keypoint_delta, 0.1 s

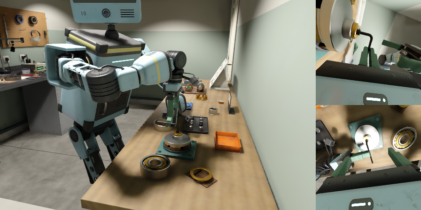R 68 290 872, 1 100 1, -26 1 -97, 110. L 50 356 888, -20 0 -98, 6 -100 -1, 6. Base. Camera 478, 0 30 96, 100 0 0

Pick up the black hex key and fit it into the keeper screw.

R501500500 L498504501501507499503495499 B500500500
